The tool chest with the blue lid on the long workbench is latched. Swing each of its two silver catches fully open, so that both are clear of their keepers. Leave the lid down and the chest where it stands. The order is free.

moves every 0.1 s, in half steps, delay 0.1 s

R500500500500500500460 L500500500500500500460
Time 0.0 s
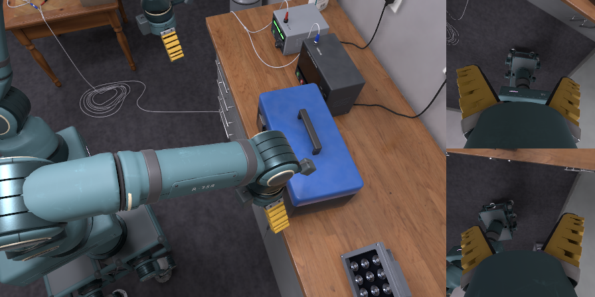C561 R517657306500600500549500413087e439586282 L460649413500600500549500413087e377584407

R498508506504500495460 L508508494502504494460
R498518512510500488460 L521522485502510486460
R497528518514502481500 L530532476502514478500
R498536522518502476460 L536538471500518471500
R496538526521500473460 L538542470499520468460
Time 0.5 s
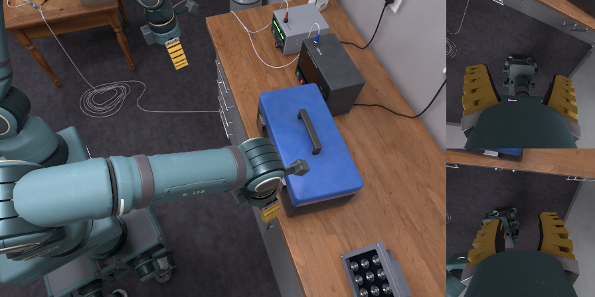C561 R516662310511599508549502413049e436585280 L465654409513599501542496409067e377584406

R496538526521500473460 L538542472498520470460
R497538524520502475460 L538540472497520470460
R497538524519502472460 L540540470495522469460
R496538526519500472477 L540542470497522470477
R496540526519500472500 L540542470497522470500
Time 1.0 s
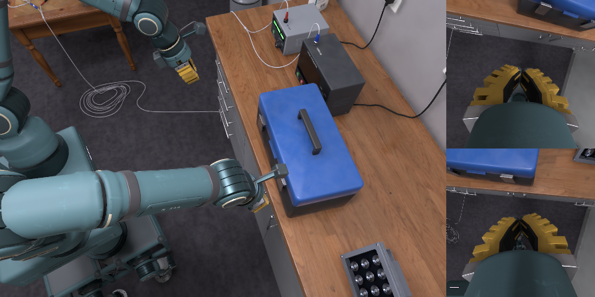C561 R515673317535590525549505413000e432584277 L476666401539592493520484403000e379586408

R497540524519500472500 L540542470497524470500
R496538526517500472500 L541544468498522470500
R497538524515502471500 L541546468501520469500
R498538522514504469500 L543548467503520470500
R497540524514504469500 L546548464505518468500
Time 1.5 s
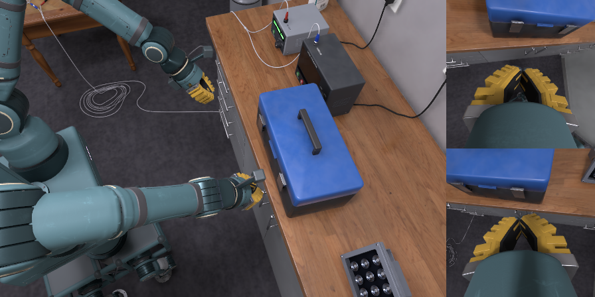C561 R514685324560570538549505413000e438588273 L488679391562576481492482402000e390593413

R496538526514504469500 L546550464508516467500
R496536526514506469500 L549552462508512465500
R499536525511508470500 L548552464510506466500
R498534522509508471500 L546548466510502467500
R496532520508508473500 L541544468509498469500
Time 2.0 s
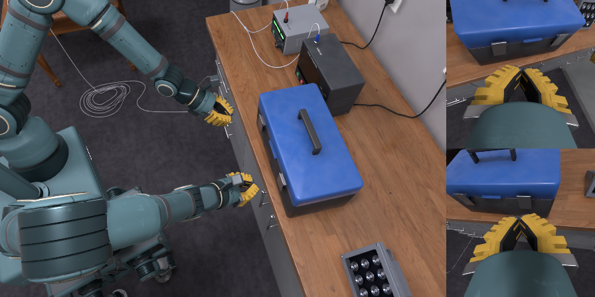C561 R513695330577548541546501411000e451596275 L500692382579557480480494402000e405599405

R498522514508506479500 L527532479507498477500
R500508506 L512514493
hold
hold
R504500501 L505498497500498500500
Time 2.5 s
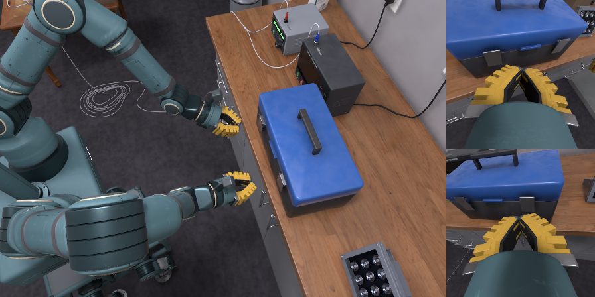C561 R513698333584537540543500410000e460604278 L505697379586547482480500402000e415605397

R527502508502506494500 L534490483501496496500
R550502515503512490500 L564478467500494494500
R565502519504514487500 L586478457498492493500
R567502522505516483500 L593480455498492493500
R561502518505518483500 L595488455500492492500
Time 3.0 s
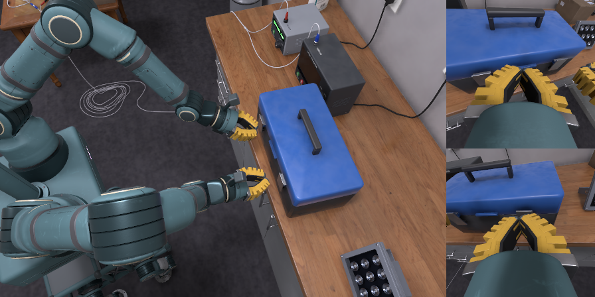C561 R524698336590529533535499406000e465609282 L520693372589543486485500401000e420608389

R554500516507518483500 L592494457500490492500
R539500510506516485500 L576502462498492493500
R525502506503512490500 L557506471499494496500
R519504506502506494500 L533518487
R517506505 L516530496
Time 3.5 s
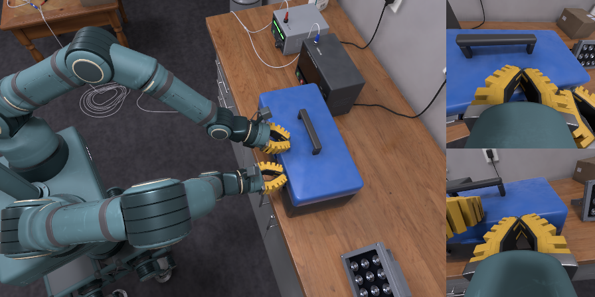C561 R536699340596516521522500402000e472618289 L541692362592538492491500400000e430620375

R510516501500500500500 L505532504
R504524501499500502500 L501534502500500500500
R502528501499500504500e509518497 L501536502
R500530500498500506500
R494532498 L503536503
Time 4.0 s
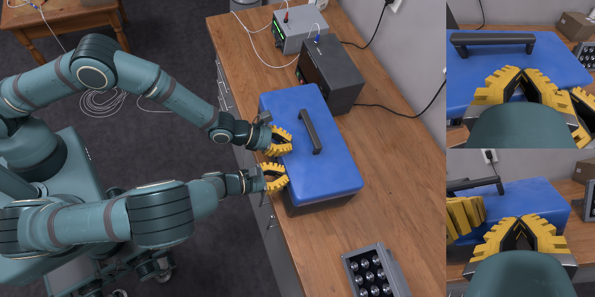C561 R537701340597515521521500402000e475621289 L541694361593535492492500400000e432624374

R488534498 L505536504
R484534497 L507536504
R490530497 L509536505
R502526501
L509536505
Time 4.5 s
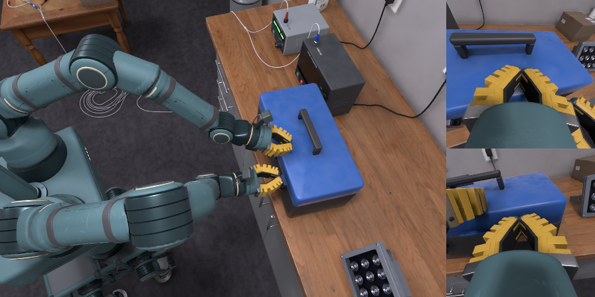C561 R533702339596516521521500402000e475622289 L542694362593535492491500400000e432624374

hold
hold
R492526498498500508500 L503536503
R476534495497500511500 L501536502
R478546496499500510500 L499536502
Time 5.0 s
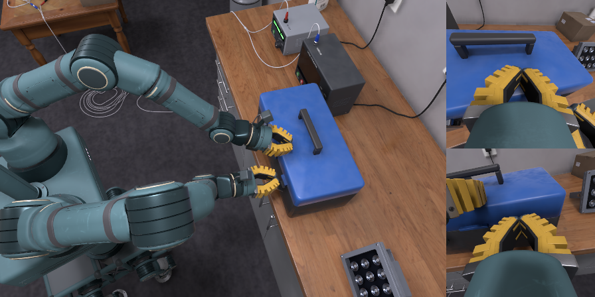C561 R530705338596520521521500402000e474621289 L542694362593535492492500400000e432624374

R480556496499500510500
R492554498497500510500 L499530502
R504546501498500508500 L499524502
R506530502 L499522502
hold
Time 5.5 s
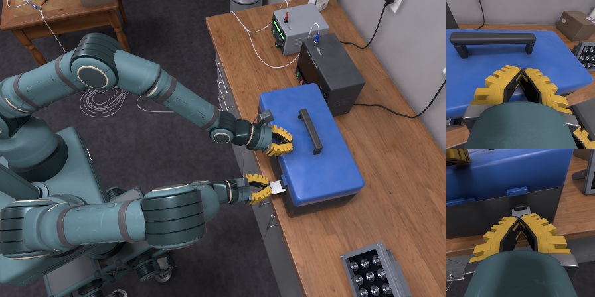C561 R527717338594527520521500402000e478629290 L542694362593535492492500400000e432623374

hold
R490480497 L499504502
R480450498499498504500 L494486507
R482426520499488504500 L467480526499492502500
R486418546498480506500 L436484546500486500500
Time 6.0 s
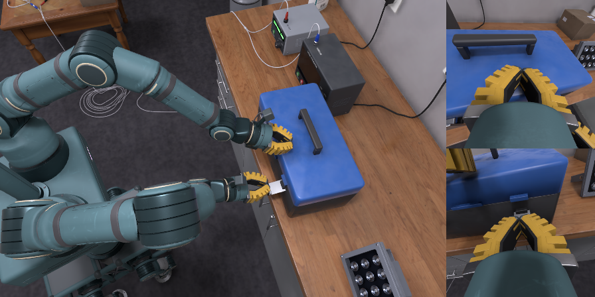C561 R524710338593529522523500403000e475623289 L541692363593537493492500400000e431622374

R498426564498478508500e461440499 L425494557501482498500
R510444578498478508500e473460507 L429504562501480498500
R522456588498478508500 L434514566500480500500
R524466593498480506500 L438524569500478500500
R526478587499484504500 L449532566501478498500
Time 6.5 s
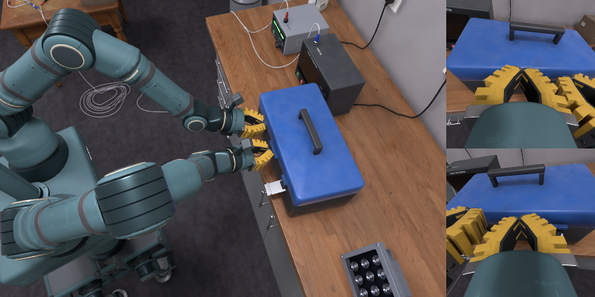C561 R527693361584535541544500410000e466609293 L520693381592536511512500401000e422609376

R527486577499488504500 L460536557501480498500
R516494544499492504500 L480524534500488500500
L492508512
R501500498
hold
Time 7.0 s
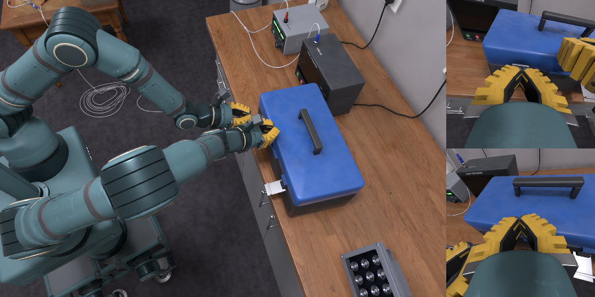C561 R530691371580538546549500413000e467610298 L514698389591536520521500402000e423610377

R502502501
hold
hold
L501502498
L502502501
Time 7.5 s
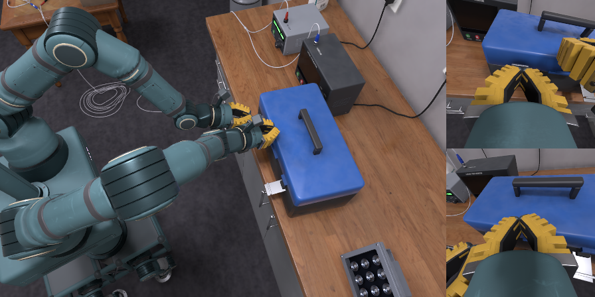C561 R531691371581537546549500413000e467610298 L514698389591536520521500402000e423610377

hold
L500500500
hold
R506502500 L506500500501500496500
R516504503 L520502504503500489500
R525506506 L531504507503500482500
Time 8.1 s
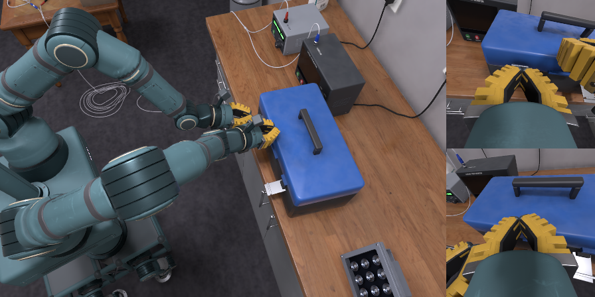C561 R531691371581537546549500413000e467610298 L515698389592535520521500402000e424611377

R531506507 L538504507504500478500
R528504504 L536502506504500480500
R522502502 L529502507503500484500
R516510503 L524502505503500489500e515526492
R511524503 L521504506
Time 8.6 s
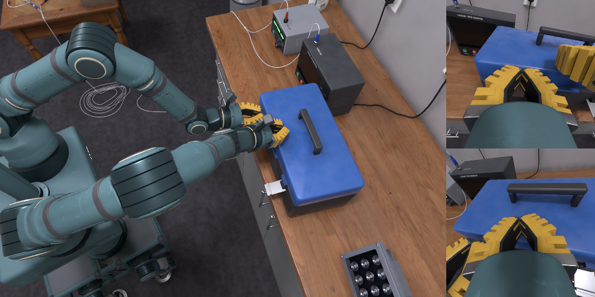C561 R538692373581537546549500413000e470613299 L524699390596518521521500402000e430620377

R508528500 L516512503500500500500
R504526501 L508522502
R502530501 L502532501499500504500
L502536501498500506500
R504530501 L498540499
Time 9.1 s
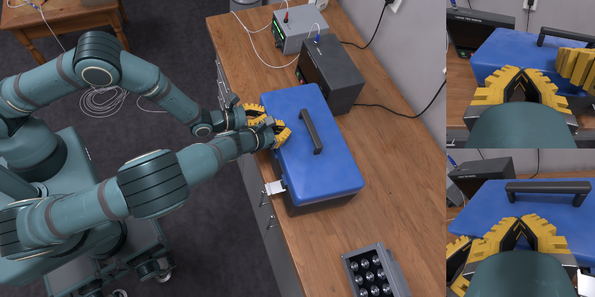C561 R539694373581535546549500413000e472616300 L527701391597515521521500402000e432624377

R506530500 L492542498
R508530500 L486542498
R510530501 L482542497
R508530500 L480542496498500512500
R504530499 L475540494498500512500
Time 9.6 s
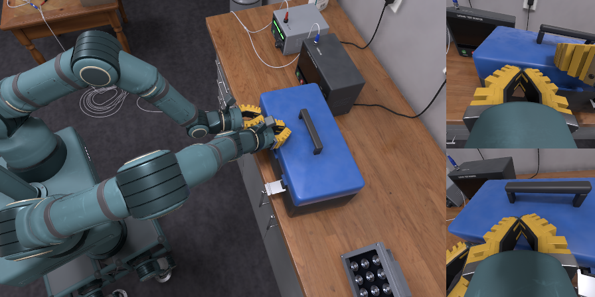C561 R539694373581535546549500413000e472617300 L523702390597515521521500402000e432624376

R502530501 L475544494497500511500
L478546496497500510500
R502528501 L486554498497500510500
R502522499 L498554501498500508500
R502520501 L506538502500500506500
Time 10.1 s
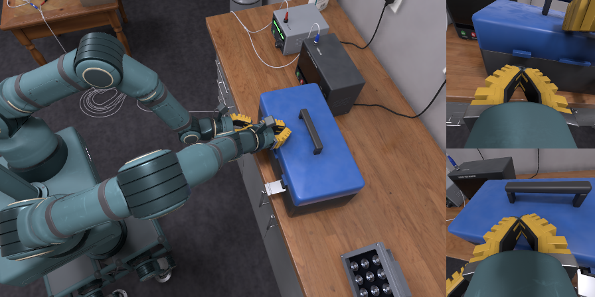C561 R540694373581535546549500413000e472616300 L516713389595525521521500402000e433626376

R502518501 L506518502
hold
hold
R502502501 L492482498
R497486495497500503540e491484489 L480458496499500502540
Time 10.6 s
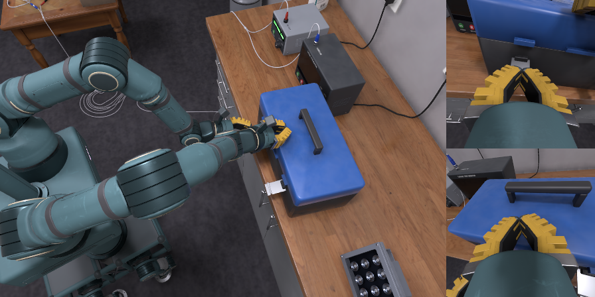C561 R540694373581536546549500413000e471616300 L516717389594527521521500402000e434628376

R475480472497502503540 L475450494499504504540
R448484445498502506540 L473464494498508506540
R438496434498502506540 L470474495498510508540
R439508432496504505540 L470478495500512508540
R440518434496504507540 L468482495500512506540
